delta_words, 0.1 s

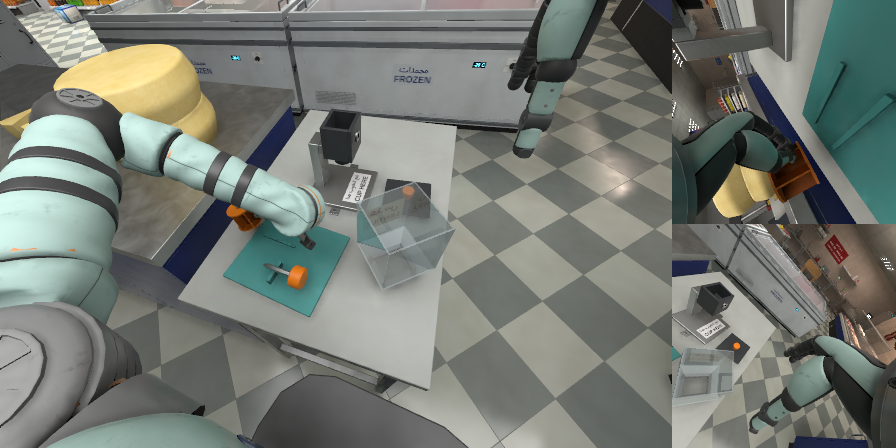R 144 119 198, 0 100 0, 38 0 93, 81, tips 13 -10 103, 18 89 104, 3 90 105. L -212 439 366, -80 60 2, -8 -8 -99, 0, tips 13 -37 103, 18 -45 105, 4 -45 105. Base. Head 23 43. Camera 503, -6 80 60, 100 7 0

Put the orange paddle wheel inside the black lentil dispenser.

R right 0 tipaway 0 L up 15 near 1 tipaway 0t508460467i497531478m500518489
